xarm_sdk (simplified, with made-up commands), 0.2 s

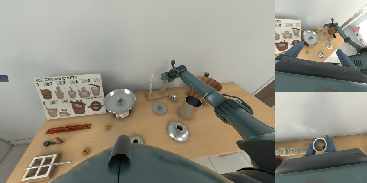R 695 -310 970, 68 8 -73, 12 -99 0, 31. L 351 329 1273, 45 -76 -46, -68 -63 38, 110. Base. Head -8 44. Camera 111 -11 1414, 71 -10 -69, -14 -99 0
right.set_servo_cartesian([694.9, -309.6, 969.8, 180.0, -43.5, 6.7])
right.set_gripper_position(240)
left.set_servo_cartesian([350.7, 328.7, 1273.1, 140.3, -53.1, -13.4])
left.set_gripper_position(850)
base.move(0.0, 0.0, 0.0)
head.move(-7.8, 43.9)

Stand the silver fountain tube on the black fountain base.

right.set_servo_cartesian([694.9, -309.6, 980.8, 180.1, -43.5, 6.6])
right.set_gripper_position(0)
base.move(-0.2, -0.1, 0.0)
